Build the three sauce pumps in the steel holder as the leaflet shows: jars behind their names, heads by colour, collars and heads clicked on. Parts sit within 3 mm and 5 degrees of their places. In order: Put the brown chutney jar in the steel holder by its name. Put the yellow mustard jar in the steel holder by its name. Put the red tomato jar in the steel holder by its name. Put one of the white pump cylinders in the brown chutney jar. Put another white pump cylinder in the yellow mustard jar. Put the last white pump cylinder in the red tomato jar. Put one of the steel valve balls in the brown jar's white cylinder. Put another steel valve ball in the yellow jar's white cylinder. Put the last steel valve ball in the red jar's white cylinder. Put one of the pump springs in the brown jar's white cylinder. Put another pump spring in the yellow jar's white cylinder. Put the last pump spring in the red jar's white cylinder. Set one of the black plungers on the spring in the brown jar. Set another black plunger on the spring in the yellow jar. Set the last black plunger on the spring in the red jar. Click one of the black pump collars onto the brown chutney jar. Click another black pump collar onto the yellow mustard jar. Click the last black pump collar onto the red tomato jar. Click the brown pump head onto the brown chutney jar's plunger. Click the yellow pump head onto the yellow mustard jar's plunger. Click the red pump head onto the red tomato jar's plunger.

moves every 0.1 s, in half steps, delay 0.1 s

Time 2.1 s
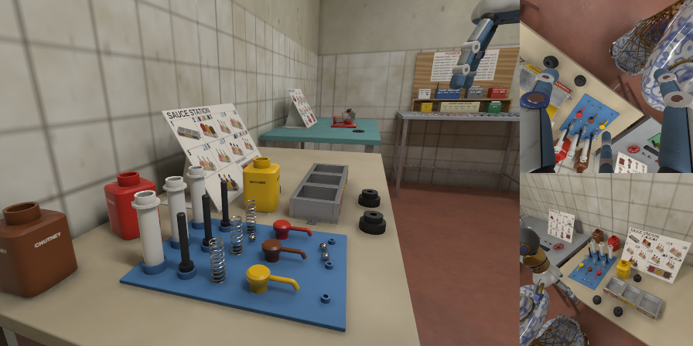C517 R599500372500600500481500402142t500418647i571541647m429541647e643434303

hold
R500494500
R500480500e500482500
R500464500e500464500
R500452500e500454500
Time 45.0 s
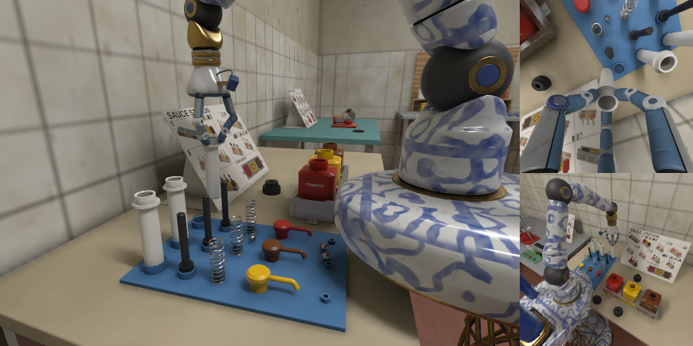C517 R477527408499600500402499480028t500479646i519511646m481511646e536426368

R588462573
R592464576
R593464580
R596464581
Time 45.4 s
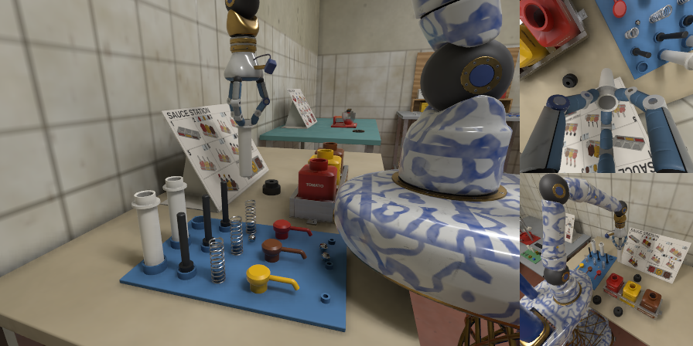C517 R496519424499600500402499480028t500479646i519511646m481511646e548421372

R594466582
R597468582
R597468582
R597468582
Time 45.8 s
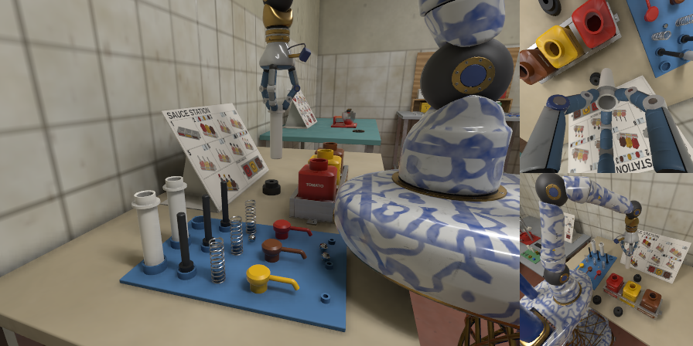C517 R516512441499600500402499480028t500479646i519511646m481511646e556419375

R594470582e501504526
R593472580
R592476578
R592478578i487493494m513493494
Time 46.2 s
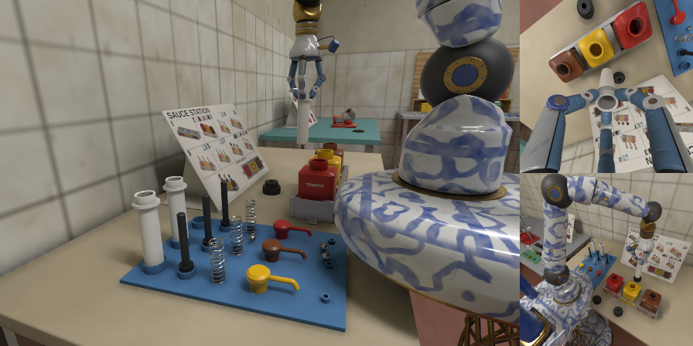C517 R536506458499600500402499480028t500479647i519511646m481511646e558420381

R590482577
R583490571501500497500
R574500562
R549516543
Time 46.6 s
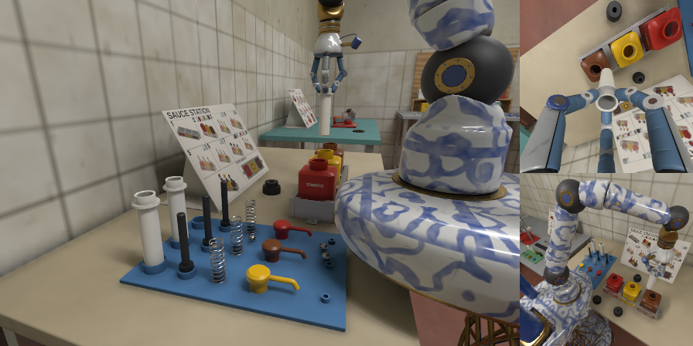C517 R555503473500600500402500480028t500479646i519511646m481511646e558423392

R526526521
R507520506
hold
hold
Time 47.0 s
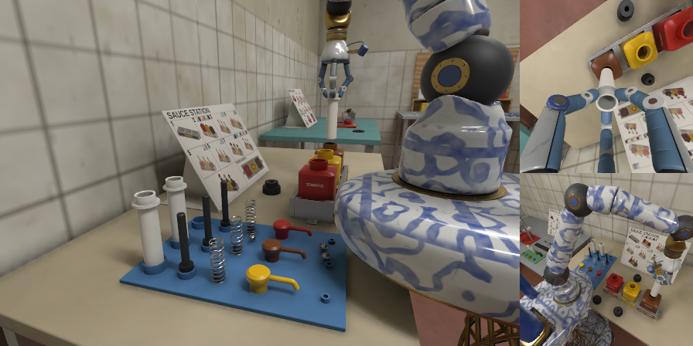C517 R560507478500600500402500480028t500479646i519511646m481511646e558426398

hold
R500500500
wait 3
R500510500501500502500
R499522498
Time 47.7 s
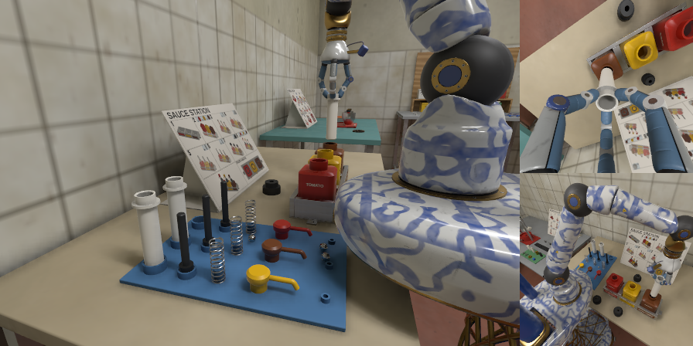C517 R560507478500600500402500480028t500479646i519511646m481511646e558426398

R499526498
R500528500
R500544500
R500564500
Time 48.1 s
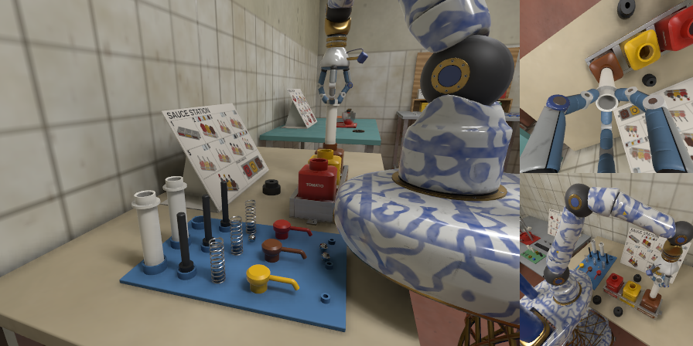C517 R560512477500600501402500480028t500479646i519511646m481511646e557426398

R500580500
R500588500e480524527
R500586500
R498578501
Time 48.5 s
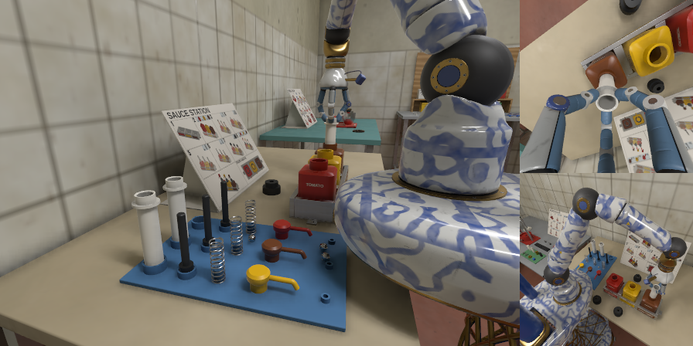C517 R560528477500600500402500480028t500479646i519511646m481511646e554430404

R500558500
R500538500
R502516499
R500504500
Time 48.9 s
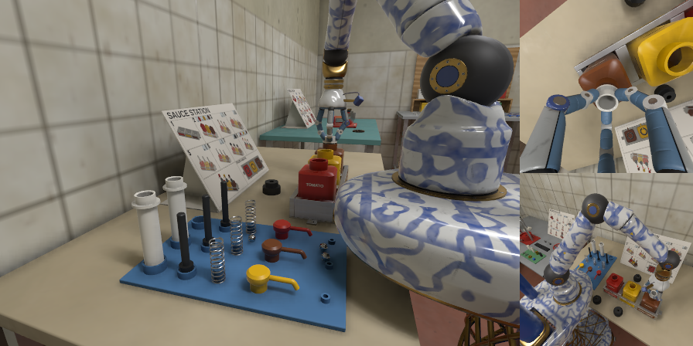C517 R560541478500600500402500480028t500479646i519511646m481511646e552435409

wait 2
Rt500505498i493497497m507496497
R500500500t500501500i499500500m501500500
Rt500499500i501500500m499500500
Rt500498500i501501500m499501500
Rt500498500i502501500m498501500
R499496498t500497500i502501500m498501500
R499480498t500493500i507504500m494503500
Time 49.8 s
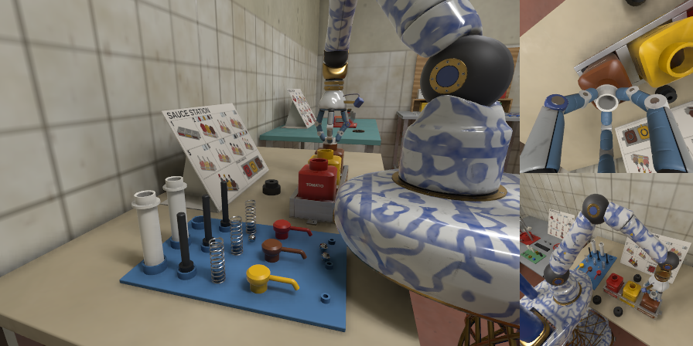C517 R560542477500600500402500480033t500477647i522512646m479513647e552435409

R495462494i505503500
R471456472m496502500
R446460448t500498500
R428470428
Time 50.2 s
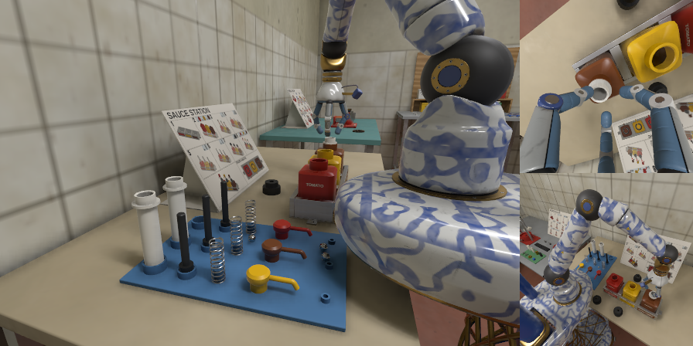C517 R556535474500600501402500480045t500470647i527515646m474515647e553431404

R422480420e490470432
R416486416e491474434
R412488413e497478437
R411492411e501482442
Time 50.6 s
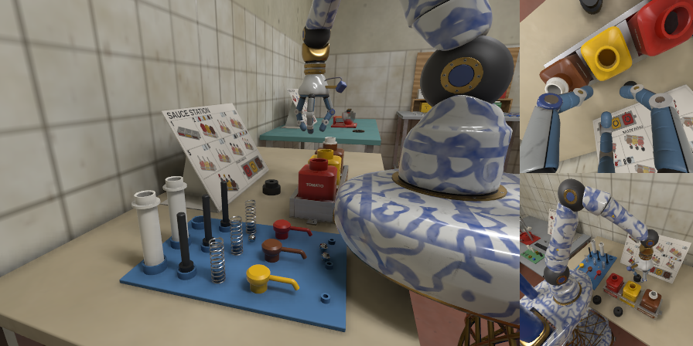C517 R539530457500600501402500480046t500469647i527515646m473515647e551424389

R413494411e502484448
R410494408e500488453
R407494407e495492458
R404496406
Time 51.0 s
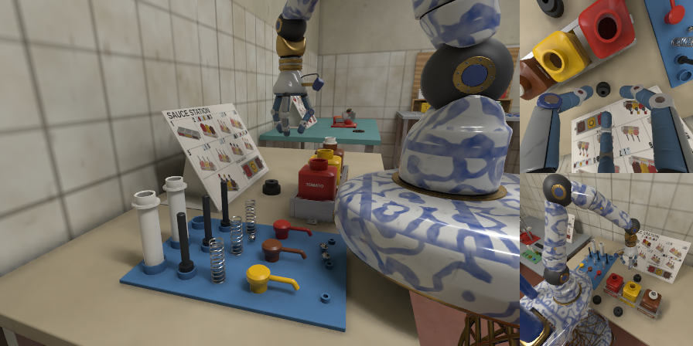C517 R520529438500600501402500480046t500469647i527515646m473515647e551421378

R404496406
R407498407
R407498407
R408500409
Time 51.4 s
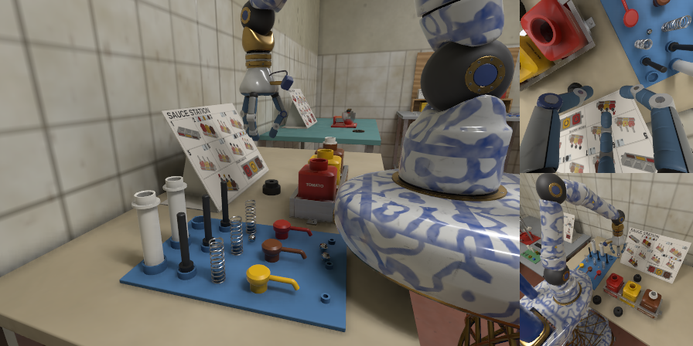C517 R500528418500600501402501480046t500469647i527515646m473515647e549420370

R411500410
R411502411
R412504413
R416506416e453524467
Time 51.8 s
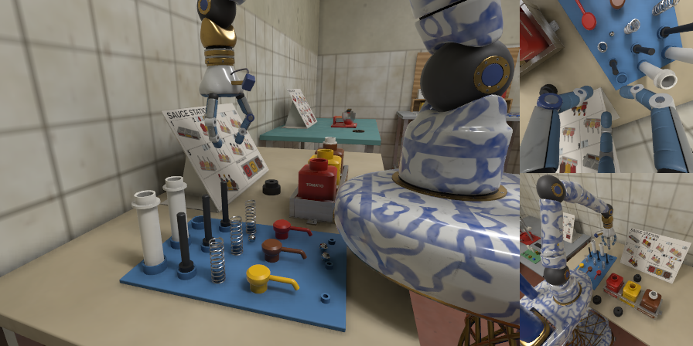C517 R480528399501600501402501481046t500469647i527515646m473515647e542423364

R419510419e453528467
R425516427e455530470
R438524439
R460530462
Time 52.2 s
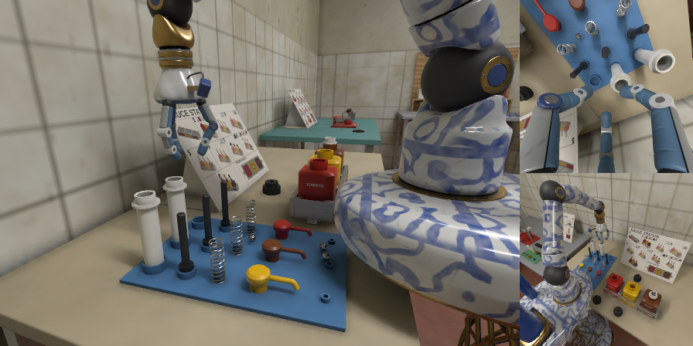C517 R464531383501600501402501480046t500469647i527515646m473515647e532429357

R483534484
R496522497
hold
R501500502498500501500
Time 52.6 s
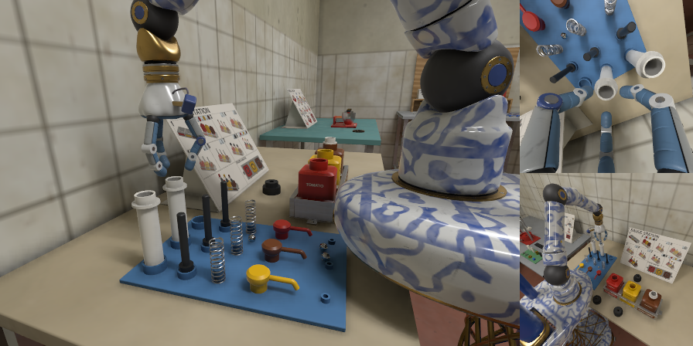C517 R460537379500600501402500480046t500469647i527515646m473515647e527433355

hold
hold
hold
R500512500
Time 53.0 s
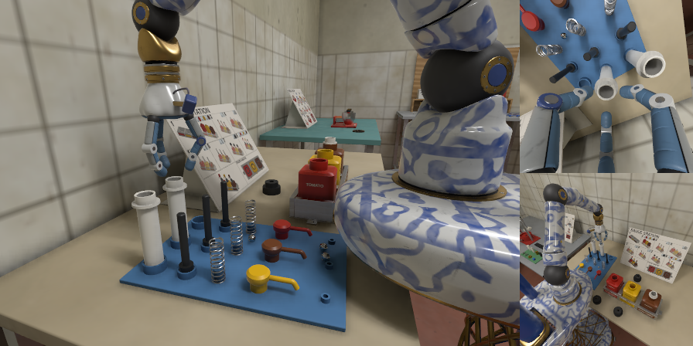C517 R460537379500600500402500480046t500469647i527515646m473515647e527433356

R503526501
R503532501
R500530500
R500518500
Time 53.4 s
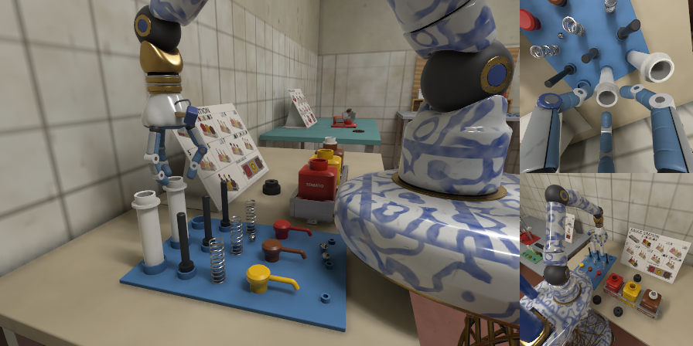C517 R460542379500600500402500480046t500469647i527515646m473515647e525434356

hold
hold
hold
Rt500504500i498499500m502499500
Rt500506500i496498500m504498500
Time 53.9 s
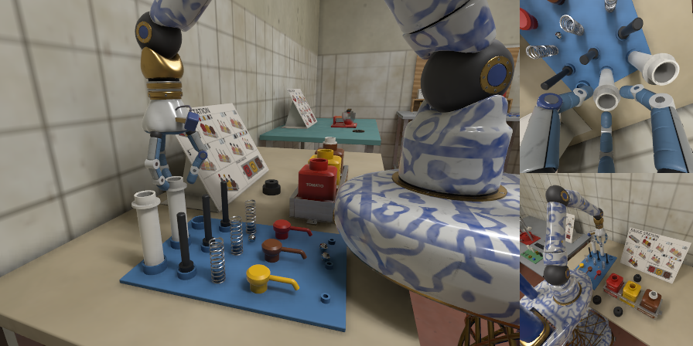C517 R460544379500600500402500480046t500469647i527515646m473515647e524435356

Rt500506500
Rt500506500i496498500m504497500
Rt500506500i496498500m504497500
Rt500506500i496498500m504497500
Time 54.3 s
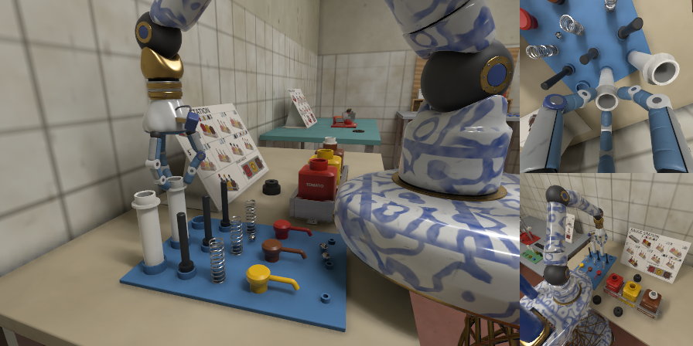C517 R460544379500600500402500480035t500476647i523513646m477513647e524435356

Rt500506500i496498500m504498500
Rt500503499i498498499m503499499
Rt500506497i493495497m508495496
Rt500510495i487492494m513492493
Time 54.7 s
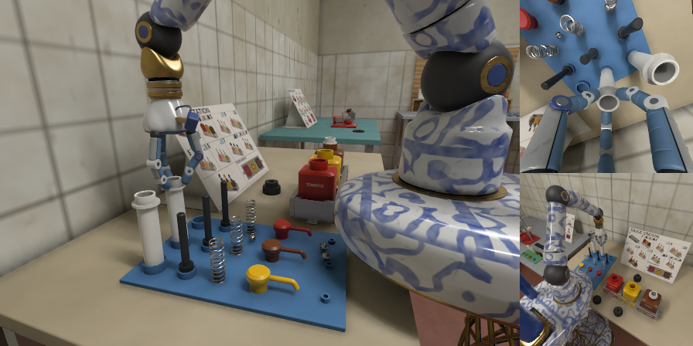C517 R460543379500600500402500480029t500481648i521513647m479512647e524435356

Rt500511494i486492493m514492493
R500496500t500510495
R500490500
R500476500
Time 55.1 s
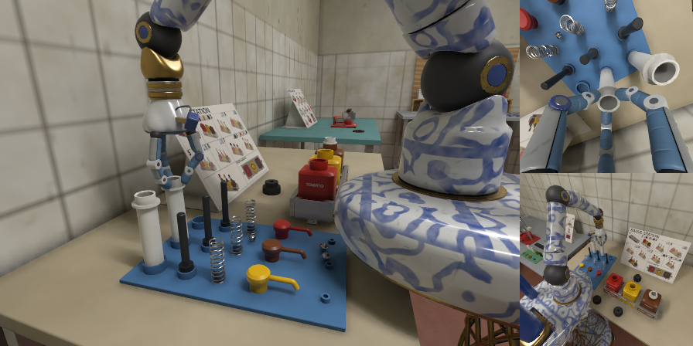C517 R460543379500600500402500480027t500482646i520512646m480511646e524435356

R501458502
R504432505
R510412506
R524406517
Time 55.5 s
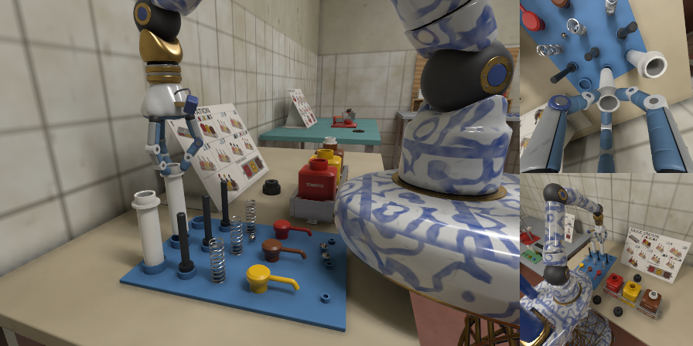C517 R461535380500600500402500480027t500482646i520512646m480511646e528431356

R536410529
R554422543
R566432551
R577444559
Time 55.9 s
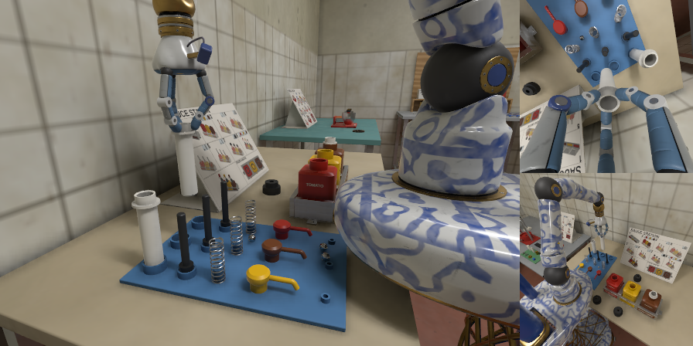C517 R468516385499600500402499480027t500482646i520512646m480511646e540424359

R583454567
R586464570
R590470572
R595478574
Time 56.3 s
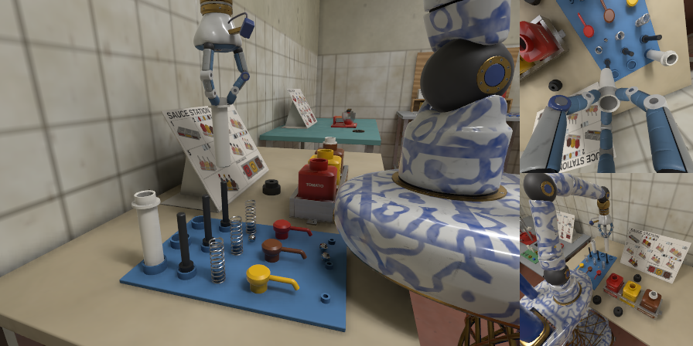C517 R485506398499600500402499480027t500482646i520512646m480511646e555418363

R598484575
R597488578i486494494
R597490578
R599492577
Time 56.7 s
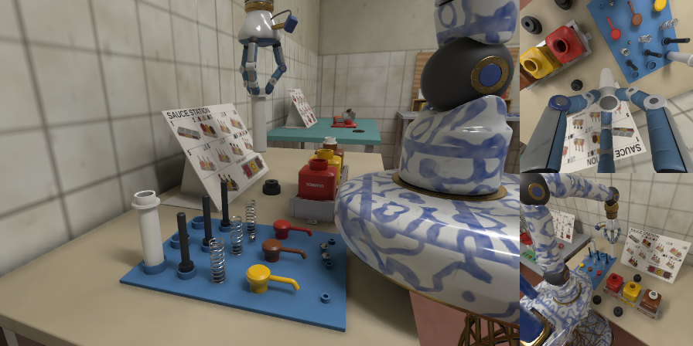C517 R505502414499600500402499480027t500482646i520512646m480511646e567415366

R596494576
R596498576
R593498575
R592500572
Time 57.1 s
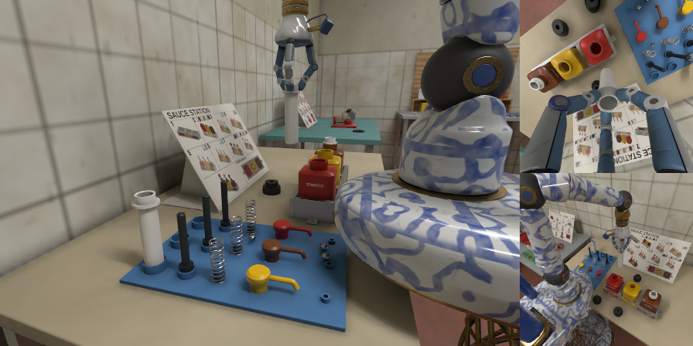C517 R525500430499600500402499480027t500482646i520512646m480511646e574415368

R589504571
R580514566
R569520556
R546528536t500509496i487492494m514494494e465506519
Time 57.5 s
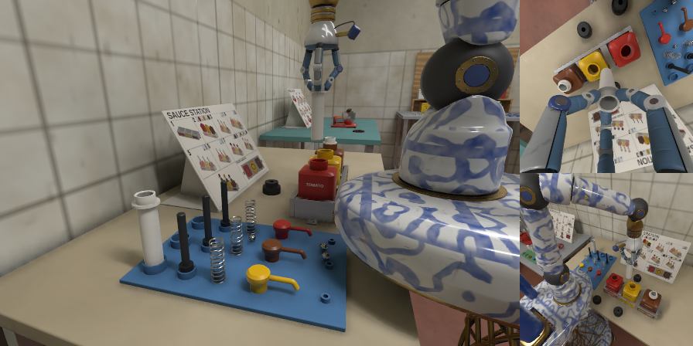C517 R543501444499600499402499480027t500482646i520513646m480511646e571415371

R522532518e468506513
R505522506e483504506
Re497502504
hold
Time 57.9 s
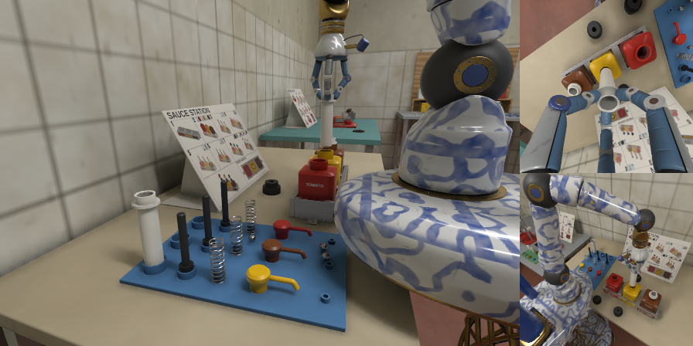C517 R550507449500600500402500480027t500482646i520512646m480511646e565416374

hold
hold
hold
R504508503499500503500
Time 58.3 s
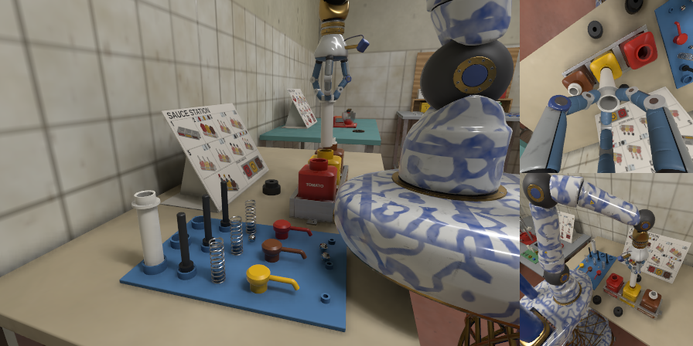C517 R550507449500600500402500480027t500482646i520512646m480511646e566416374

R507518506499500507500
R504524505
R503528501i486493493
R500544500
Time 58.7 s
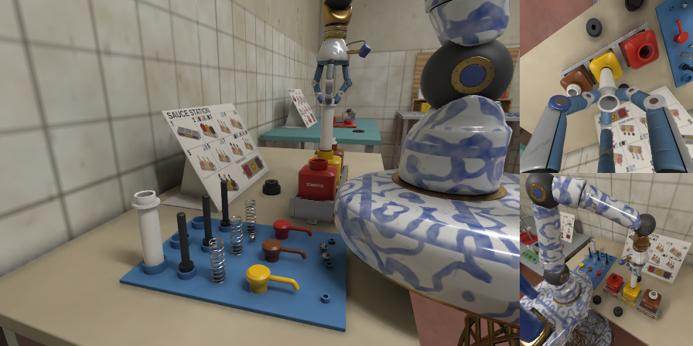C517 R551510450497600499402497480027t500482646i520512646m480511646e564417375

R500564500
R498580501
R497586499
R500584500
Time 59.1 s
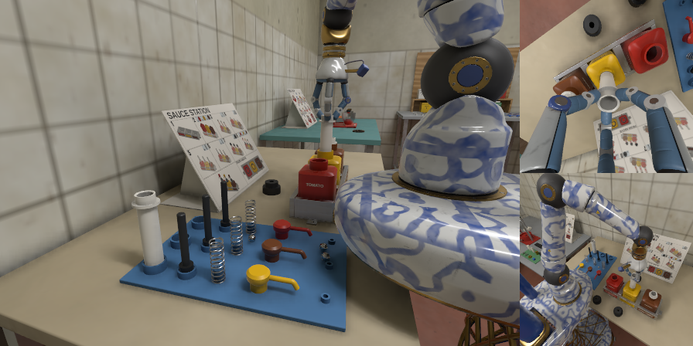C517 R551523450497600499402497480027t500482646i520512646m480511646e558419380

R502576499
R500558500
R500538500
R500518500
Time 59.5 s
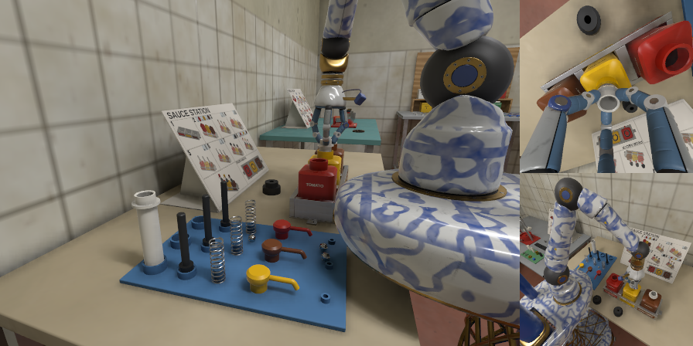C517 R551539450497600499402497480027t500482646i520512646m480511646e551424388

hold
hold
R499498498t500506497i489495495m511496495
Rt500502499i496498499m504498499
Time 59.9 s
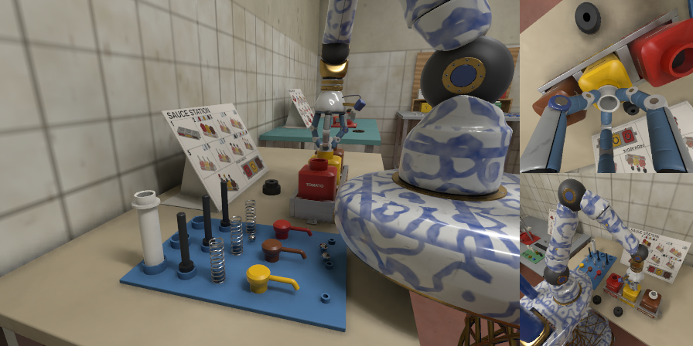C517 R551542450497600500402497480027t500482646i520512646m480511646e550425389

R500498500t500499500i501500500m499500500
Rt500499500i501501500m499501500
Rt500498500i501501500m499501500
R500496500t500498500i502501500m498501500
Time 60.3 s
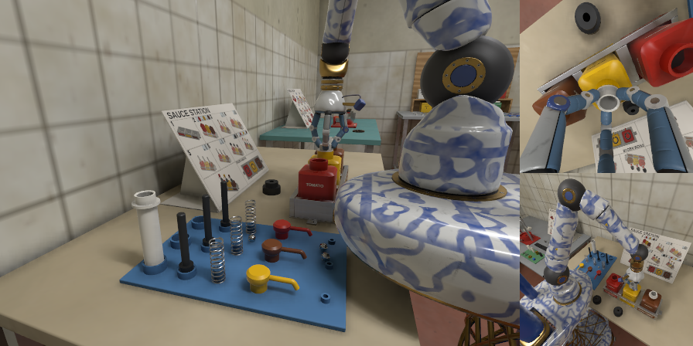C517 R551541450497600500402497480031t500480646i522513646m479512647e550424389

R499478498t500493500i505503500m495503500
R495460494t500491500i506503500m494503500
R470454470i504502500m497502500e515480453
R440460444i501500500
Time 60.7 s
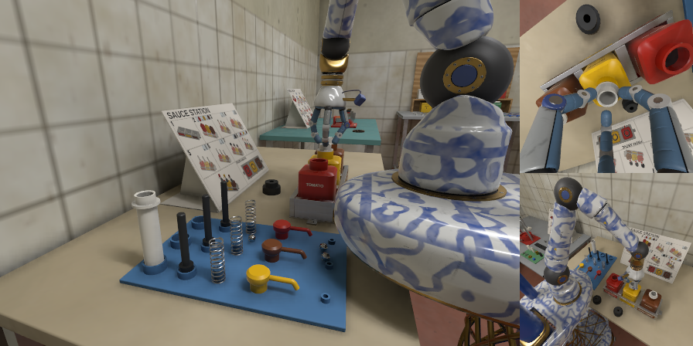C517 R550537449497600500402497480041t500473646i526515646m475514647e552423386

R420472425
R415480419497500499500
R412486413
R409490410
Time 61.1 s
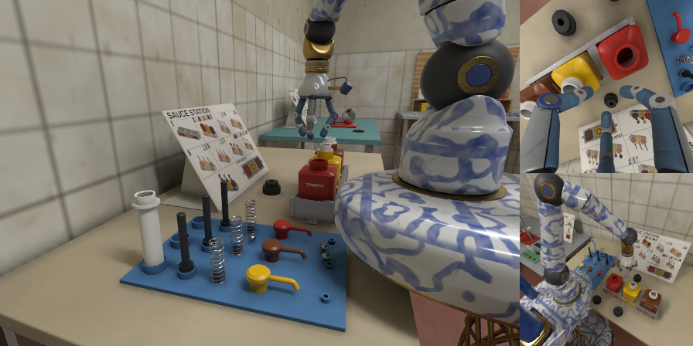C517 R535530435497600500402497480045t500470646i527515646m474515647e557418373

R406492410499500498500
R403494409
R400496406
R399496404e471506467
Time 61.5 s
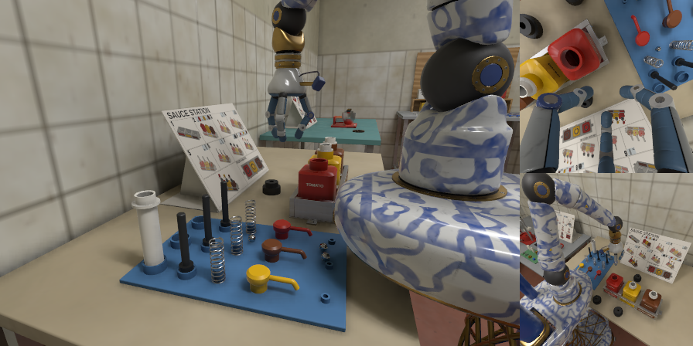C517 R515529417499600500402499481045t500470646i527515646m474515647e559417367

R399496404498500501500
R399496404
R402498405
R403500407498500501500
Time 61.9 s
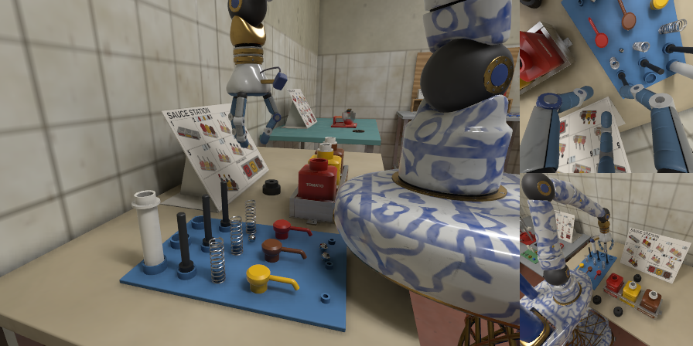C517 R494528397499600500402499481045t500470646i527515646m474515647e551419360

R403502409
R404506410500500500500
R408508413e441538455
R410512417e441542455
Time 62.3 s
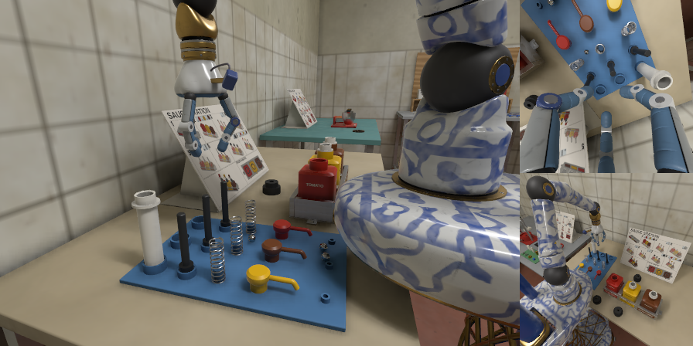C517 R474528377500600500402500481045t500470646i527515646m474515647e540424352

R417518422
R429526434
R454532460
R478536482
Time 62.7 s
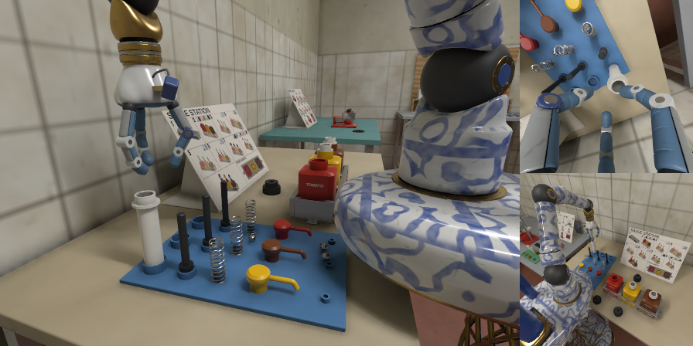C517 R457532361501600501402501481045t500470646i527515646m474515647e528433344

R494524496
R498510501
hold
R500500500500502500500
